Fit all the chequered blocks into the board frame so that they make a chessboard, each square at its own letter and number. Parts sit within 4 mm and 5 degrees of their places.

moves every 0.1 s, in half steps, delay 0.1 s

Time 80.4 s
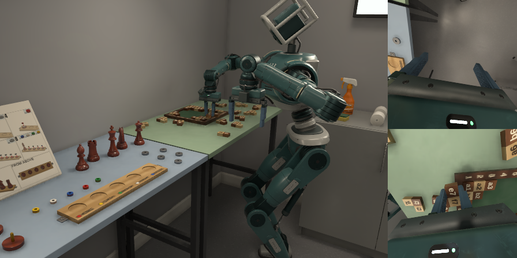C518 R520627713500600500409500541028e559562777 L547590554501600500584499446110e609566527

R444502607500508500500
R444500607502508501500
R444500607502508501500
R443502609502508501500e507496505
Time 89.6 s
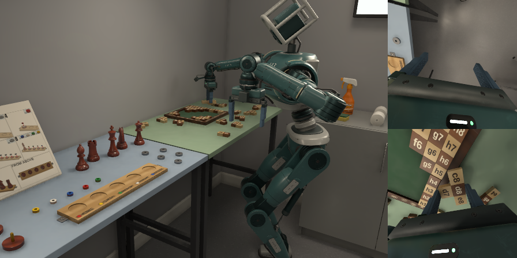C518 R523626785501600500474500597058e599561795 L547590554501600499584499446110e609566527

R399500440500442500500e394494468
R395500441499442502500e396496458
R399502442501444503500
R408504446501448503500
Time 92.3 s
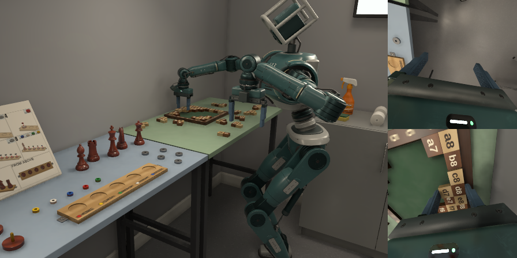C518 R485633763501600500415500553058e557564776 L547590554501600499584499446110e609566527

R498510499
hold
R500502500500500500510
R500500500500500500506
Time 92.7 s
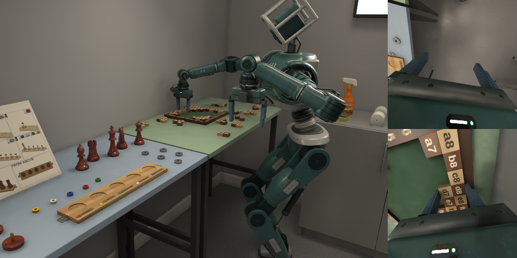C518 R485635763501600500415500553058e557565775 L547590554501600499584499446110e609566527

hold
hold
hold
hold
R500490500
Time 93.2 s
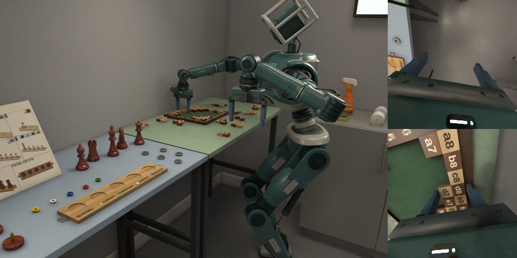C518 R485635763501600500415500553064e557565775 L547590554501600499584499446110e609566527

R501480498500502500500
R508470482500506500500
R515466459500512500500
R526464428500522500500
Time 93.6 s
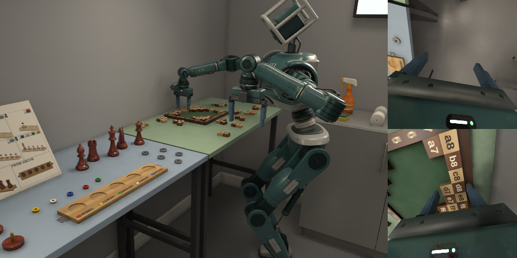C518 R485631761501600500416500555064e558564776 L547590555501600499584499446110e609566527

R533468405500530500479
R538480394500532500500
R538488390498534499500e487488490
R541494387498536499500e482492481
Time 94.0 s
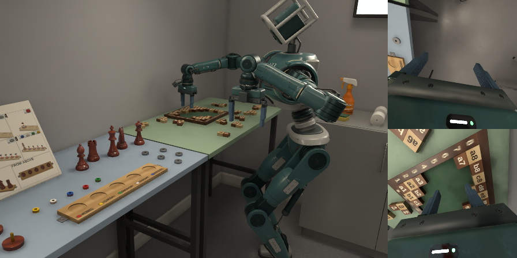C518 R492624742500600501429500570055e558561777 L547590554501600499584499446110e609566527

R540498389498534499500e474494474
R540502389498534499500
R538500388500536500500
R541500387500536500500
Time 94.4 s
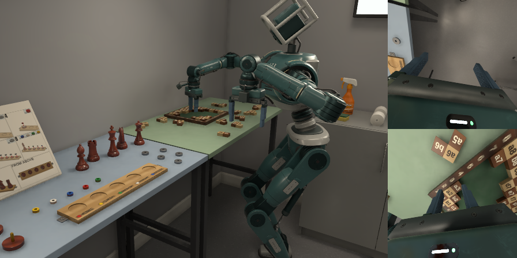C518 R501624718500600500449500586043e553559772 L547590554501600499584499446110e609566527

R540500389498534499500
R540500389498534499500
R541500387498536499500
R539500386500536500500
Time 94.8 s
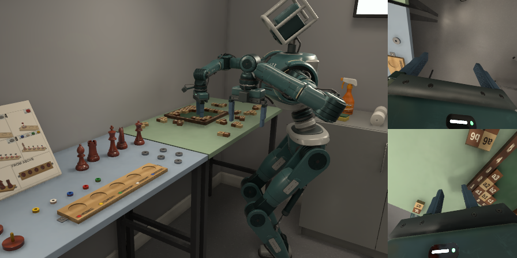C518 R510624693500600499473501596043e544560760 L547590555501600499584499446110e609566527

R538500388500536500500
R540500389500536500500e466498412
R539500391498534499500e472494406
R535500402497530501500e479500415
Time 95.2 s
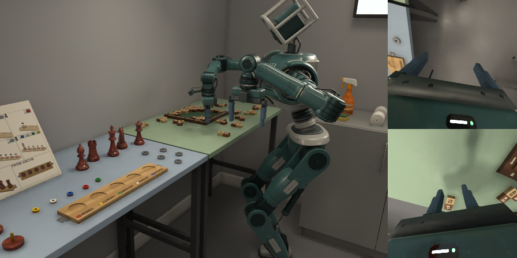C518 R519624669501600500500500600043e535560742 L547590554501600499584499446110e609566527

R530500417499526502500
R520500443500518500500
R511500468498510499500
R505500487498504499500
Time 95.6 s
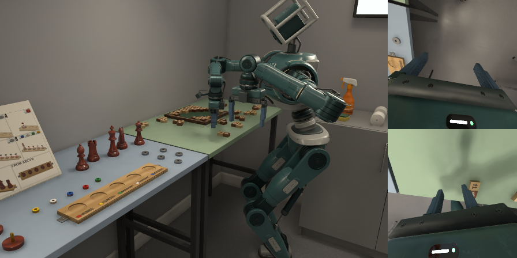C518 R525624651500600500519500598043e532560725 L547590554501600499584499446110e609566527

hold
hold
hold
B498501495
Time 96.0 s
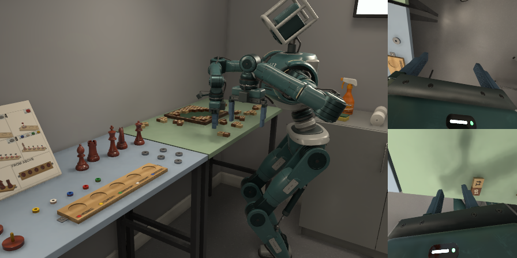C518 R526624649501600499521501598043e532561724 L547590554501600499584499446110e609566527

B493504482
B487507464
B482510449
R500500500 B478511441
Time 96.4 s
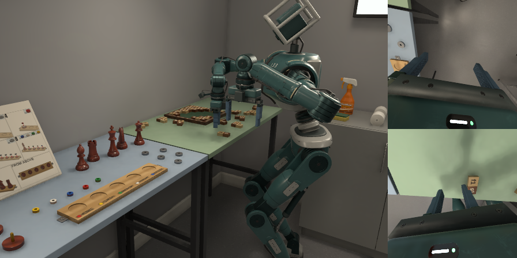C518 R529624654501600499528501596043e538561727 L543590558501600499580499439110e604566526

B478511442
B481510448
B487507462
B494503481
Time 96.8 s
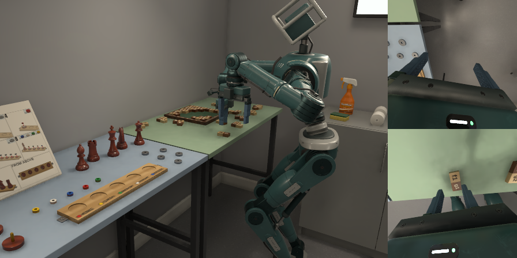C518 R538624663500600499544501590043e560561734 L536590566500600499568499427110e590566525

hold
hold
hold
hold
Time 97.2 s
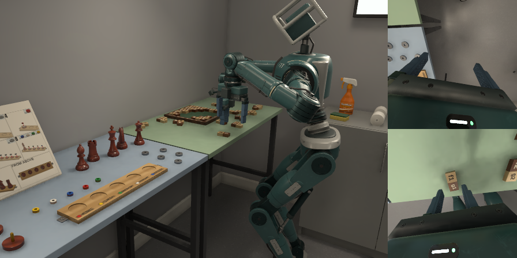C518 R538624664500600499545501589043e564561736 L535590568501600499567499426110e587566525

R500508500
R500516500
R500520500
R500518500
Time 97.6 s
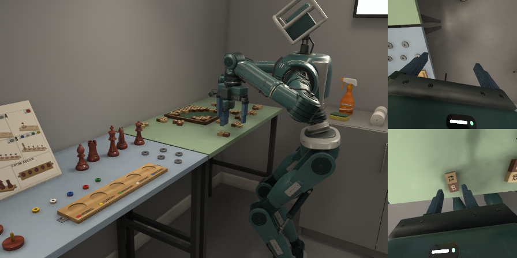C518 R538626664500600499545501589043e563562735 L535590568500600499567499426110e587566525

R500514500
R500510500
hold
hold
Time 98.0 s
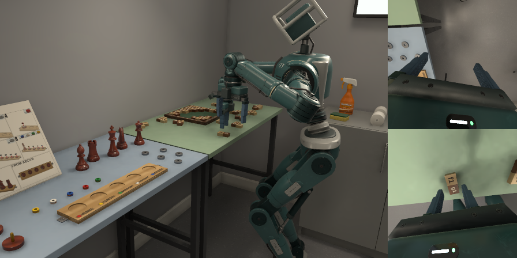C518 R538629664500600499545501589043e564563735 L535590568500600499567499426110e587566525

hold
R502508501
R502518501
R500524500
R498526499
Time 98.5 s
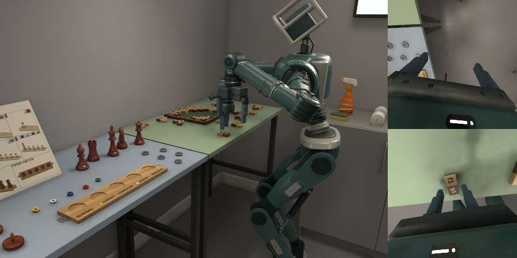C518 R539631664500600499545501589043e564564735 L535590568500600499567499426110e587566525

R500528500
R502526501
R500516500
R500508500
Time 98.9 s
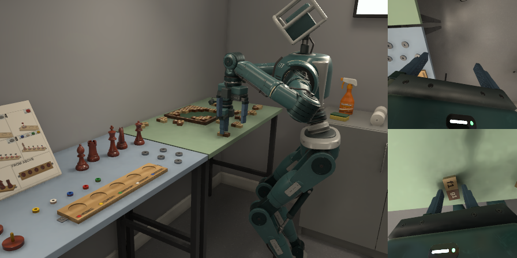C518 R539636664500600499545501589043e564568735 L535590568500600499567499426110e587566525

hold
hold
R500500500502502501474
hold
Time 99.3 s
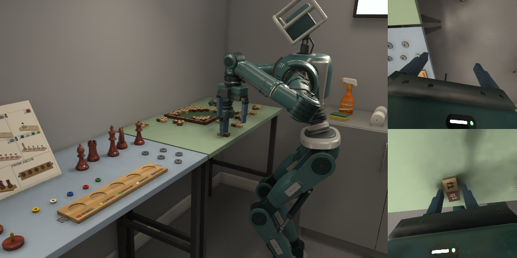C518 R539637664500600499545501589043e564568735 L535590568500600499567499426110e587566525

R500500500500500500500
hold
hold
hold
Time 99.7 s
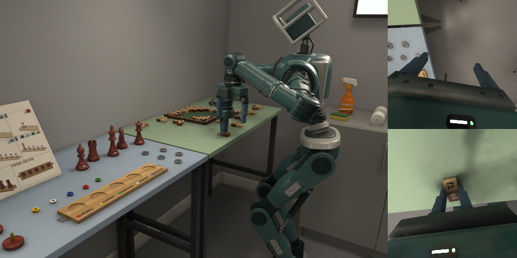C518 R539637664500600499546501589028e564568734 L535590568500600499567499426110e587566525

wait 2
R500490500
R498478504500498500500
R500468522500488500500
R500464548501478498500
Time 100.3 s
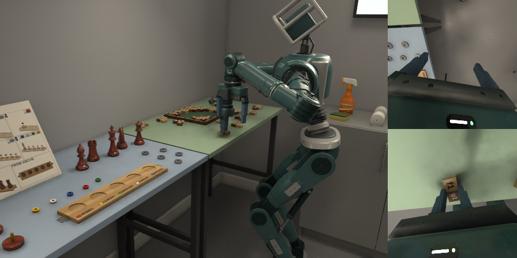C518 R538634665500600499544501590028e564567735 L535590568500600499567499426110e587566525

R499464580501462498500
R496468607500448500500
R496478622500440500500
R497488625501438498500
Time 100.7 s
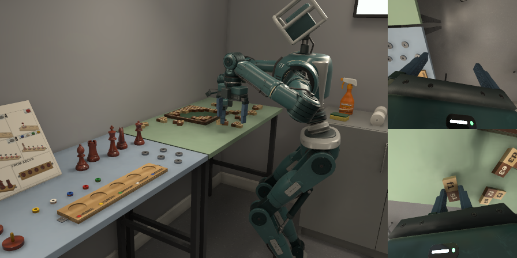C518 R538627684500600499514501599028e570562749 L535590568500600499567499426110e587566525

R498494627501438498500
R498498629500438500500
R497500627502438501500
R496500628502436501500
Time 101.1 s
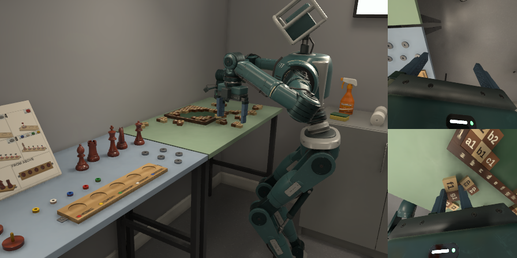C518 R537626712500600499468501595028e584560767 L535590568500600499567499426110e587566525

R497502627500438500500e564492544
R497504625500438500500
R498506614502444501500
R499508595503452499500
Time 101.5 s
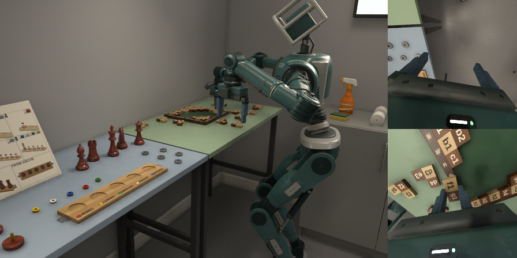C518 R537627740500600499429500571028e599559778 L535590568500600499567499426110e587566525

R498506566503466499500
R500504537500482500500
R500506515500492500500
R498508504
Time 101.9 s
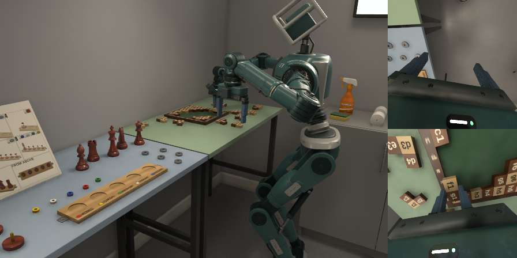C518 R536628752500600500416500554028e605560781 L535590568500600499567499426110e587566525

R498508499
R500506500
hold
hold
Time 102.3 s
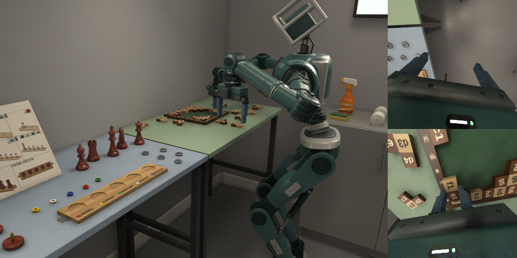C518 R536629752500600500416500554028e605561781 L535590568500600499567499426110e587566525

hold
R498502499
R496504498499500502500
R496506498
R500506500
R500506500
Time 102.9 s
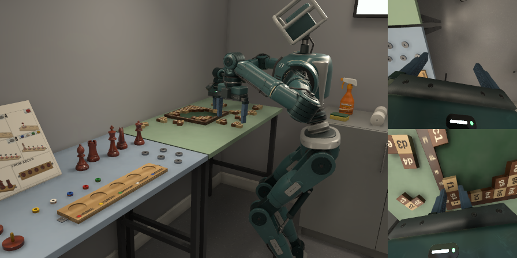C518 R536630752499600500416500554028e605561781 L535590568500600499567499426110e587566525

R500506500
R500508500
R502508501
R501508503
